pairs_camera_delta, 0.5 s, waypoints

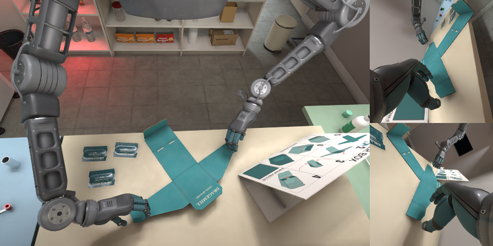R -161 294 609, 33 70 63, 84 -52 14, 60, tips 15 10 124, 21 84 125, 4 84 125, -12 85 122. L 206 77 775, 8 84 54, 74 -42 53, 60, tips 15 -9 124, 21 -84 125, 4 -84 125, -12 -85 121. Camera 745, 7 -51 -86

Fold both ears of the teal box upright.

R: position x=-2 y=+8 z=+12 rotation rx=-1.7 ry=-2.0 rz=-1.9 grip=+1 thumb thumb_x=+0 thumb_y=+0 thumb_z=+0 index index_x=+0 index_y=+0 index_z=+0 middle middle_x=+0 middle_y=+0 middle_z=+0 ring ring_x=+0 ring_y=+0 ring_z=+0 | L: position x=-1 y=+6 z=+9 rotation rx=-1.4 ry=+2.5 rz=+1.5 grip=-1 middle middle_x=+0 middle_y=+0 middle_z=+0 ring ring_x=+0 ring_y=+0 ring_z=+0
